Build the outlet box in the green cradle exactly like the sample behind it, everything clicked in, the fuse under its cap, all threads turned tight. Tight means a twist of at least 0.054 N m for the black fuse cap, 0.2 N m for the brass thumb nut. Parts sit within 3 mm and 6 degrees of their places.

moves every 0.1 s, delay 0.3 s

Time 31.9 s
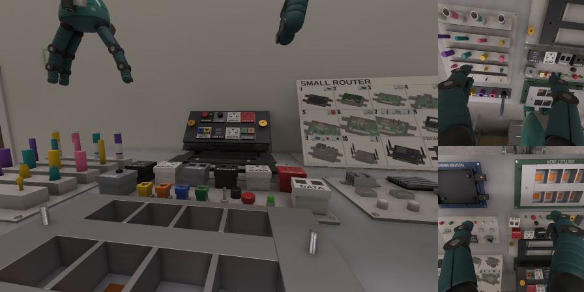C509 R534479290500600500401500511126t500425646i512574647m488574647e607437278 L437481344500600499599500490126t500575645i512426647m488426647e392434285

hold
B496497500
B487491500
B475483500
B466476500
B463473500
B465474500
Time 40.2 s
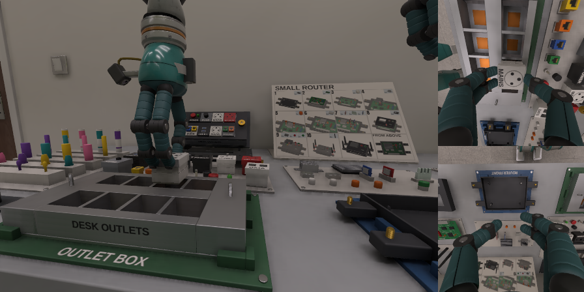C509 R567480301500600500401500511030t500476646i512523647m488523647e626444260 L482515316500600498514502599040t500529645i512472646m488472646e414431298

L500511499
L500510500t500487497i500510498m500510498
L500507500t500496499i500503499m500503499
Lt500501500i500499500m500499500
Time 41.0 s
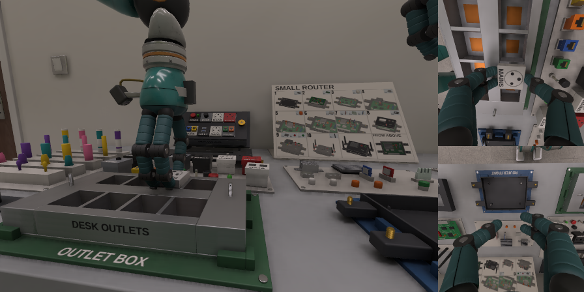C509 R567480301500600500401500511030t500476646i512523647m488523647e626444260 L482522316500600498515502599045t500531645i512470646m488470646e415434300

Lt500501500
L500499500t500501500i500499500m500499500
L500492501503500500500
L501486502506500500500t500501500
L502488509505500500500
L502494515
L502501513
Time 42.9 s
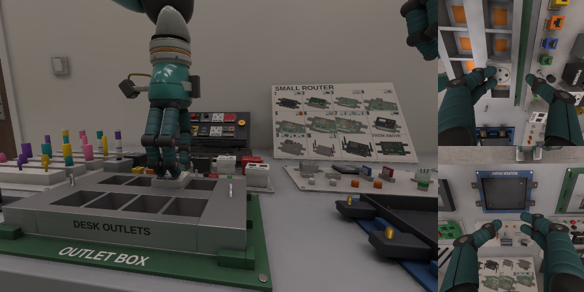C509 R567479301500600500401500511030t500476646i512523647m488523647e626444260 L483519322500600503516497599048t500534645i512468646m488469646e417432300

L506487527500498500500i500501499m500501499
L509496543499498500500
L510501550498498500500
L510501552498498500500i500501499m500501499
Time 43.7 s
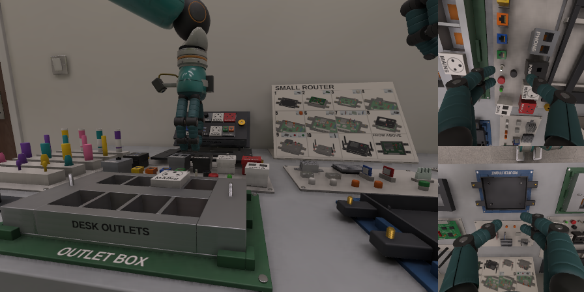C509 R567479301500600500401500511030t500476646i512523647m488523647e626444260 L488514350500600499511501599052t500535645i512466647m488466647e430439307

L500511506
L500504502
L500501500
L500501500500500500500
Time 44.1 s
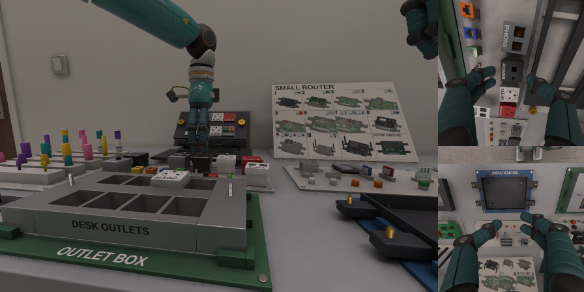C509 R567479301500600500401500511030t500476646i512523647m488523647e625444260 L490519359500600498509502600052t500535645i512466647m488466647e437444310

hold
hold
hold
L500507500
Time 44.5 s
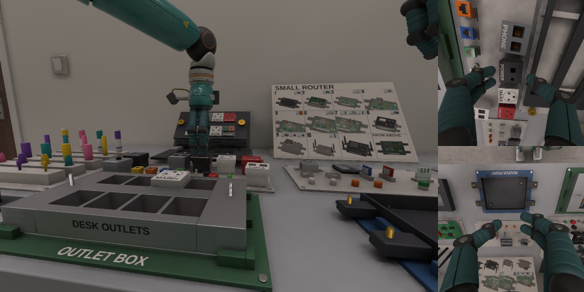C509 R567479301500600500401500511030t500476646i512523647m488523647e625444260 L490519360500600499509501600052t500535645i512466647m488466647e437445310

L500514500
L499514500
L499508501
L500504500
hold
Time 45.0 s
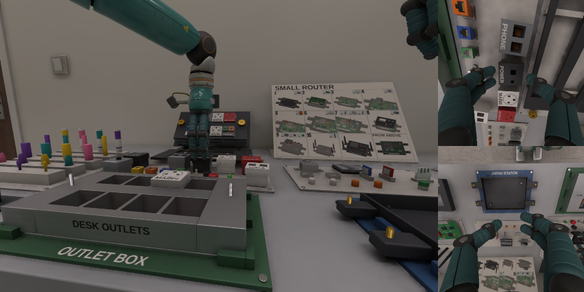C509 R567479301500600500401500511030t500476646i512523647m488523647e625444260 L490522359500600498509502600052t500535645i512466647m488466647e437446310

L500500500
Lt500496500i500504500m500504500
Lt500495500i500505500m500505500
Li500505500m500505500
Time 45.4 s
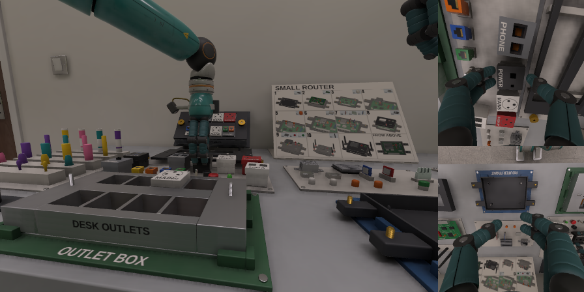C509 R567479301500600500401500511030t500476646i512523647m488523647e625444260 L490524360500600499509501600052t500535645i512466647m488466647e437447311

Lt500495500i500505500m500505500
Lt500495499i500504499m500504499
Lt500489497i500508498m500508498
Lt500483495i500513497m500513497
Lt500483495
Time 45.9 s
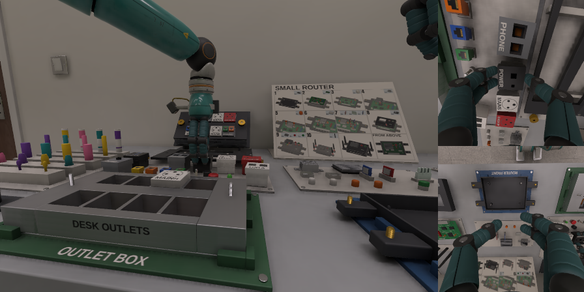C509 R567479301500600500401500511030t500476646i512523647m488523647e626444260 L490524360500600499509501600042t500530646i512471647m488471647e437447311

L500498500t500482495i500514497m500514497
L500489500
L499477499
L494468492t500483495
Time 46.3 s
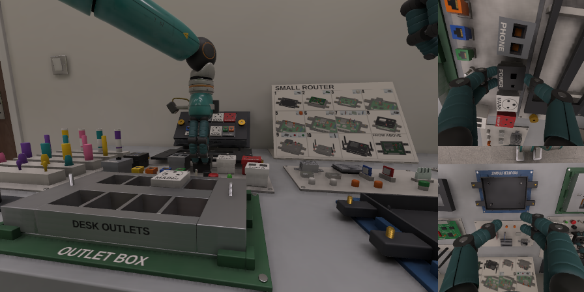C509 R567479301500600500401500511030t500476646i512523647m488523647e626444260 L490524360500600499509501600040t500529645i512472646m488472646e437447311

L487467483500501500500
L478478473
L472492465499502500500
L469499461e459486482
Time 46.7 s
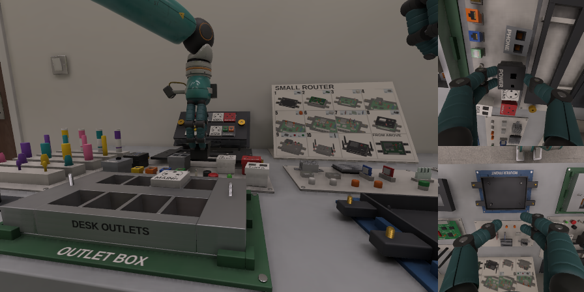C509 R567479301500600500401500511030t500476646i512523647m488523647e625444260 L488514357500600499509501600040t500529645i512472647m488472647e435443309

L469500460500502500500
L469501460
L469501461499501501500
L469500462499502501500
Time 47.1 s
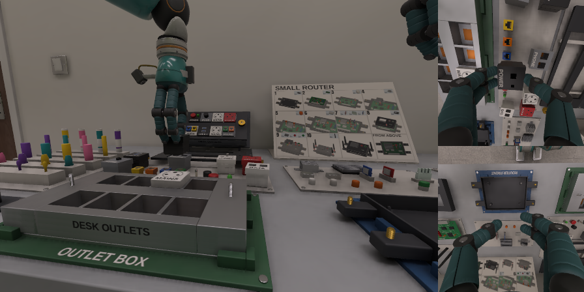C509 R567480301500600500401500511030t500476646i512523647m488523647e626444260 L476510342500600499512501599040t500529645i512472647m488472647e418435302

L472502465
L482509476
L493514490e493503496
L498511498e500501500
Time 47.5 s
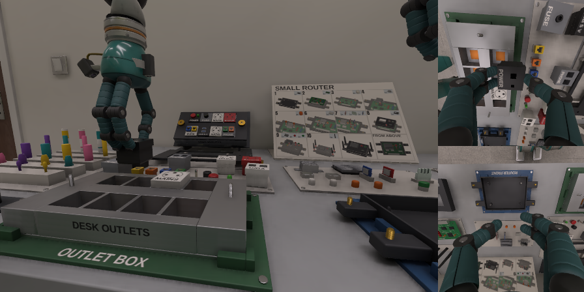C509 R567480301500600500401500511030t500476646i512523647m488523647e626444260 L461510323500600499515501599040t500529645i512472647m488472647e397434289

L500504500
hold
hold
hold
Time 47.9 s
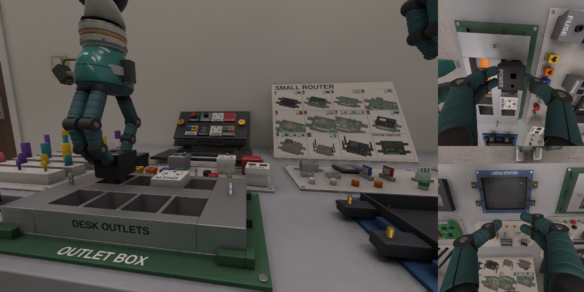C509 R567479301500600500401500511030t500476646i512523647m488523647e625444260 L459514320500600499514501599040t500529645i512472647m488472647e395434288

L500504500
L499508499499500499500
L499511499
L500512500
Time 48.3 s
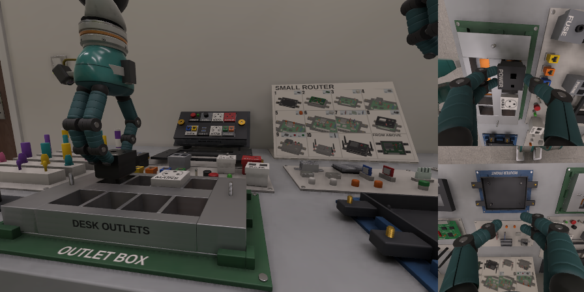C509 R567479301500600500401500511030t500476646i512523647m488523647e625444260 L459515320499600498514502599040t500529645i512472647m488472647e395434288

L500512500
L500510500t500487496i500511497m500511497
L501506500t500496499i500504499m500504499
L500503500t500501500i500499500m500499500
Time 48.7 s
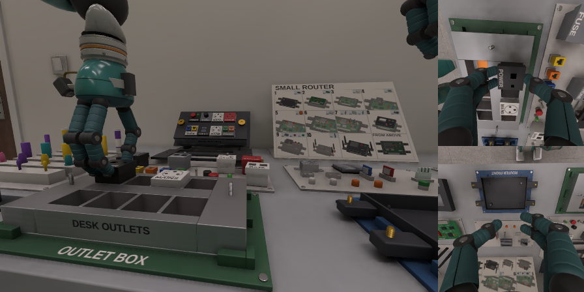C509 R567479301500600500401500511030t500476646i512523647m488523647e625444260 L459520320500600498514502599040t500529645i512472647m488472647e395437289

Lt500502500i500498500m500498500
Lt500503500i500497500m500497500
Li500497500m500497500
Lt500502500
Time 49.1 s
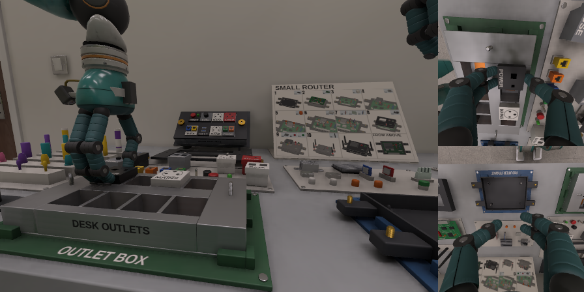C509 R567479301500600500401500511030t500476646i512523647m488523647e625444260 L459522320500600498515502599044t500531645i512470647m488470647e396437290

Li500498500m500498500
L500498500501500500500
L501492500504500500500
L501486502506501499500t500501500
L501488509
L502494515
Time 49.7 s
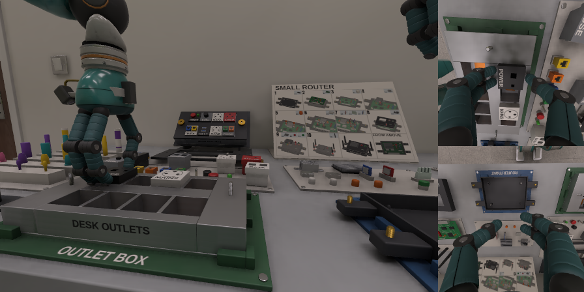C509 R567479301500600500401500511030t500476646i512523647m488523647e625444260 L459521320500600499514501599049t500533645i512467647m488467647e395437289

L503501513
L502507507e505499504
L500511502
L500512500
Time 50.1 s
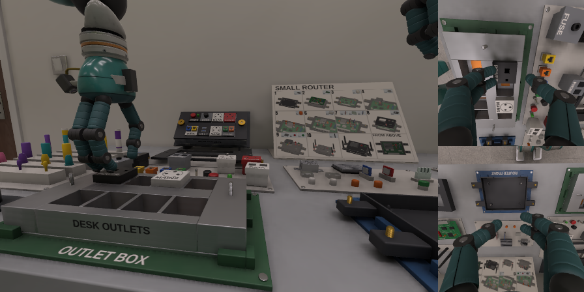C509 R567479301500600500401500511030t500476646i512523647m488523647e626444260 L460517324501600503515496599050t500534645i512467647m488467647e396436289

L499512500
L499511501
hold
Lm500498502
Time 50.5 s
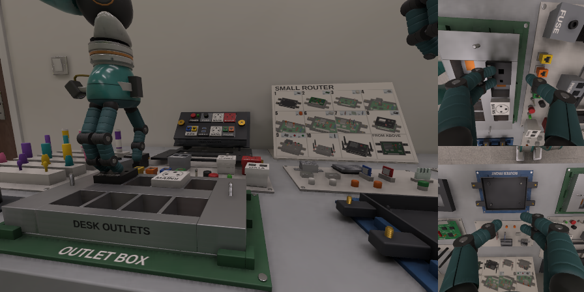C509 R567479301500600500401500511030t500476646i512523647m488523647e625444260 L460519325501600503516497599049t500534645i512468645m488468645e397436291

L499509501i500498502
L499504501
L499498501t500501500i500497502m500497502
L501490505i500497502m500497502
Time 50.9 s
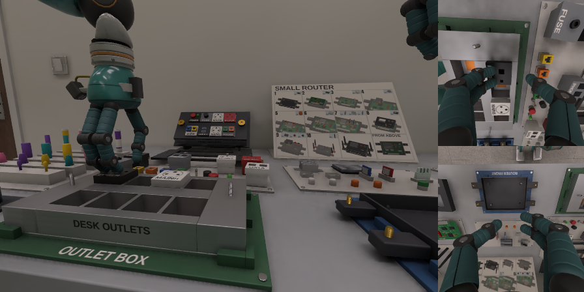C509 R567479301500600500401500511030t500476646i512523647m488523647e625444260 L460519325501600502516498599049t500534645i512468645m488468645e397436291

L505483511m500498501
L512487527500501500500i500500499m500500499
L518496542498502501500i500502499m500501499
L521501549498502501500m500501499e538505526
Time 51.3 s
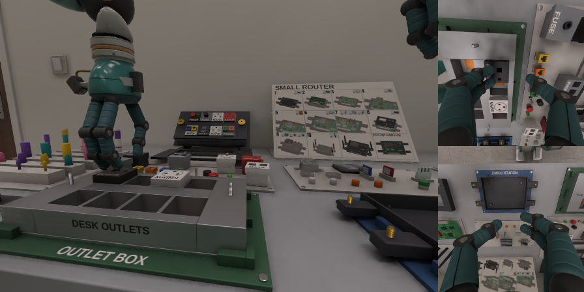C509 R567479301500600500401500511030t500476646i512523647m488523647e626444260 L461515328501600503515497599053t500535645i512464648m488465648e398435290

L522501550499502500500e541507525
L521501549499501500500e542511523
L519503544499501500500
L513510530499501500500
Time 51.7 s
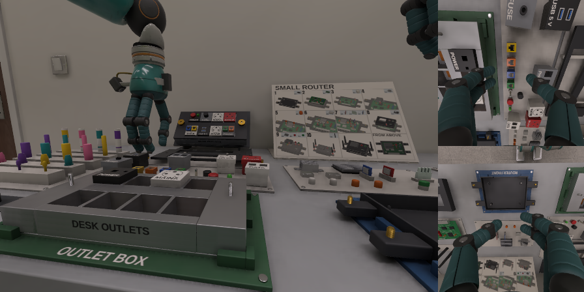C509 R567479301500600500401500511030t500476646i512523647m488523647e625444260 L469514348500600500518500598052t500535645i512466647m488466647e413437301

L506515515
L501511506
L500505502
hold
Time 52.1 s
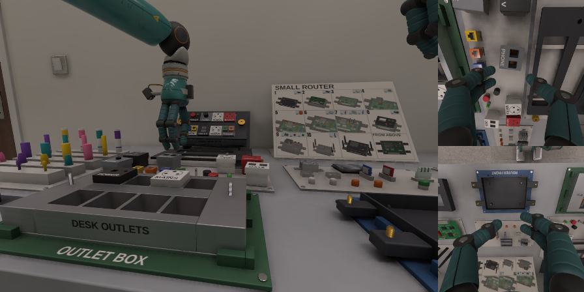C509 R567479301500600500401500511030t500476646i512523647m488523647e625444260 L475517361500600497520503598052t500535645i512466647m488466647e425443307

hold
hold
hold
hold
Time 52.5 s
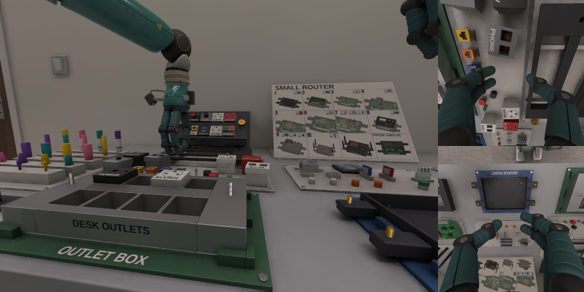C509 R567479301500600500401500511030t500476646i512523647m488523647e625444260 L475519362500600498520502598052t500535645i512466647m488466647e426445308

L497490500500501500500
L491482499500503500500
L475487498500507500500
L462499497500511500500
L470511498500508500500
L485516499500504500500
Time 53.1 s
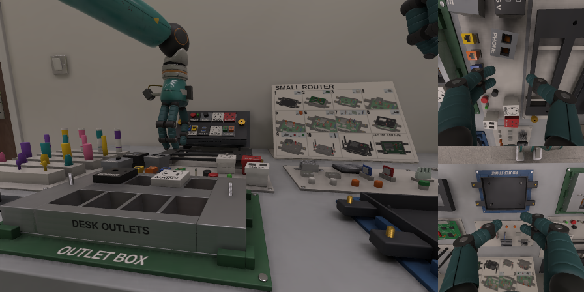C509 R567479301500600500401500511030t500476646i512523647m488523647e625444260 L472514361500600498523502597052t500535645i512466647m488466647e422442306

L496511499
L499504500
hold
hold
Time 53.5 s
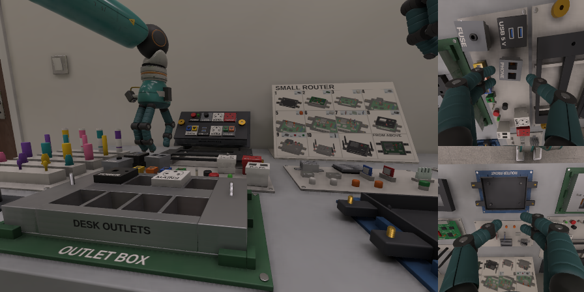C509 R567479301500600500401500511030t500476646i512523647m488523647e626444260 L462518361500600498533502595052t500535645i512466647m488466647e415444305

hold
hold
L501507500
L501513500500500501500
L500513500
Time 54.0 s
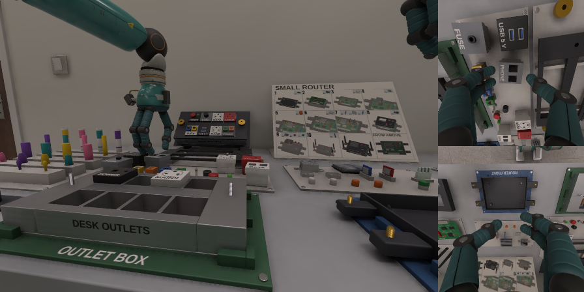C509 R567479301500600500401500511030t500476646i512523647m488523647e625444260 L461519361500600498533502594052t500535645i512466647m488466647e415445305

L500508500
L500505499
hold
L500500500
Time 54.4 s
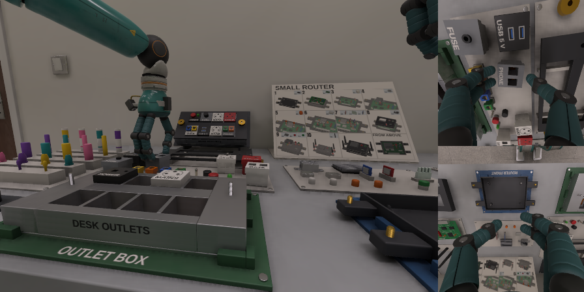C509 R567479301500600500401500511030t500476646i512523647m488523647e625444260 L461523361499600498533502594052t500535645i512466647m488466647e416447306

Lt500496501i500504500m500504500
Li500505500m500505500
Lt500495500i500505500m500505500
Lt500495500i500505500m500505500
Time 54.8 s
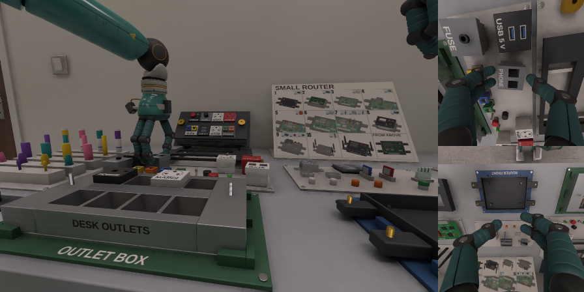C509 R567479301500600500401500511030t500476646i512523647m488523647e625444260 L461524360499600498533502594052t500535645i512466647m488466647e416447306

Lt500494499i500504499m500504499
Lt500488497i500509498m500509498
Lt500482494i500513496m500513496
Lt500482494i500513496
L500498500t500482494i500514496m500514496
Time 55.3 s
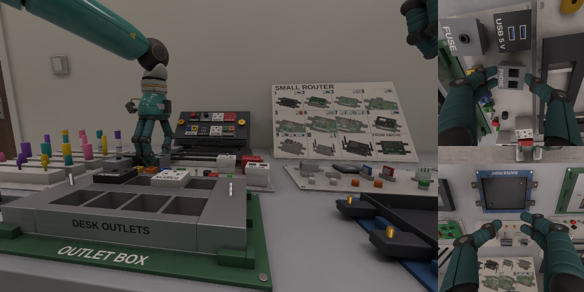C509 R567479301500600500401500511030t500476646i512523647m488523647e625444260 L461524360499600498533502594042t500530646i512471647m488471647e416447306

L500487500m500514497
L501474498e500485495
L506467488500499500500
L511468475500498500500
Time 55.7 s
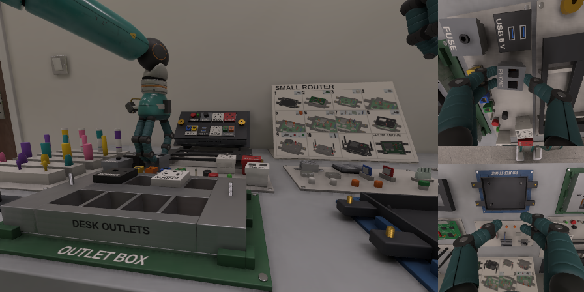C509 R567479301500600500401500511030t500476646i512523647m488523647e625444260 L461524360499600498533502594040t500528645i512472646m488472646e416447306

L517480462500497500500
L521493454500496500500
L523500451500496500500
L523500451500496500500e499486492
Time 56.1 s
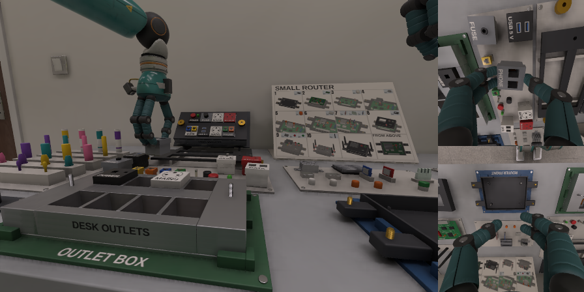C509 R567480301500600500401500511030t500476646i512523647m488523647e625444260 L465510353499600499531502595040t500528645i512472646m488472646e413438301

L523500451499496500500e503486494
L523500451499496499500e506488496
L523500452500496499500e509488497
L523500451500496500500e513488498
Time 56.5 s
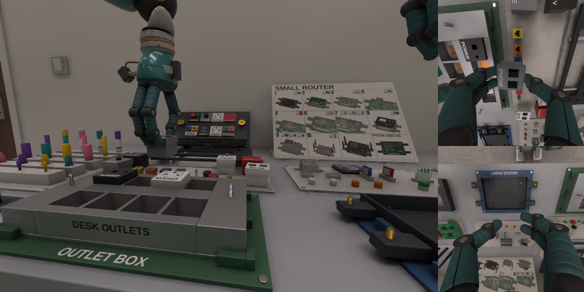C509 R567479301500600500401500511030t500476646i512523647m488523647e626444260 L474510334499600499526501597040t500528645i512472646m488472646e412433298

L523500451499496500500e517487499
L521502455499496500500
L515508469499497500500
L508514485
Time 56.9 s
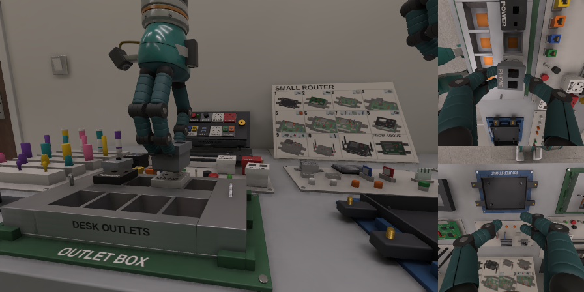C509 R567479301500600500401500511030t500476646i512523647m488523647e626444260 L484510312499600500520500598040t500528645i512472646m488472646e416427297

L502511495499499499500
L500505499
hold
hold
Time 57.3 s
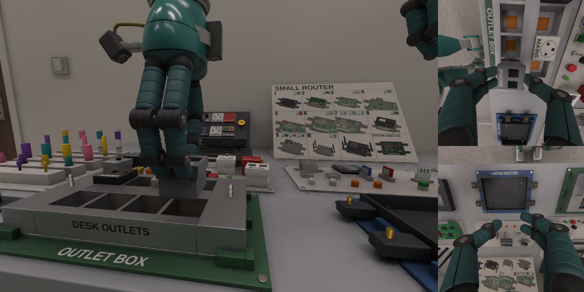C509 R567480301500600500401500511030t500476646i512523647m488523647e625444260 L491514298499600499516501599040t500528645i512472646m488472646e423425298

hold
L500505501
L501510501499499500500
L501512501
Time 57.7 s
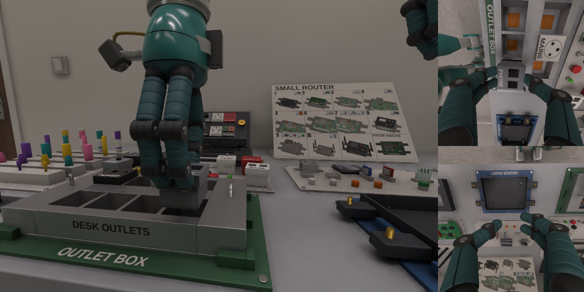C509 R567479301500600500401500511030t500476646i512523647m488523647e625444260 L491514298500600499515501599040t500528645i512472646m488472646e423425298

L500512500
L500511500
L500509500t500487497i500511498m500511498
L500505500t500496499i500504499m500504499
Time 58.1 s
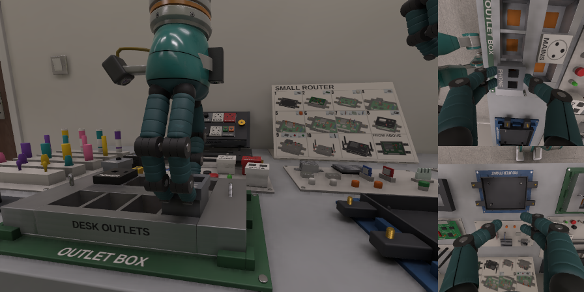C509 R567479301500600500401500511030t500476646i512523647m488523647e626444260 L491519298500600498514502599039t500528645i512472646m488472646e424428300

Lt500501500i500499500m500499500
Lt500502500i500498500m500498500
Lt500503500i500497500m500497500
Li500497500m500497500
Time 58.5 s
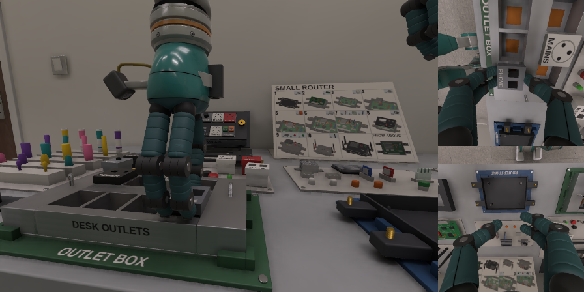C509 R567479301500600500401500511030t500476646i512523647m488523647e626444260 L491522298500600498514502599043t500530645i512470646m488470647e425429301

hold
Lt500502500i500499500
L500499500
L500493500503500500500
L500487502506500500500e499487492
